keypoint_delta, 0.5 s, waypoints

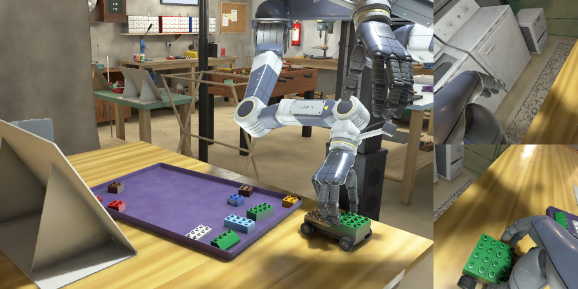R 279 397 853, 17 97 -18, -73 0 -69, 69, tips 16 5 124, 24 88 125, 6 88 125, -10 43 56, -22 42 51. L 247 127 711, -16 99 -2, -19 -1 98, 96, tips 15 12 123, 21 -106 124, 4 -106 125, -13 -107 122, -28 -104 102. Base. Camera 1426, 0 27 96, 100 -1 0

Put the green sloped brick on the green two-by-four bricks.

R463471494504499505496499497t500497500i500503500m500503500r500497509l501497507 L500500500500501500500500500 B500500500
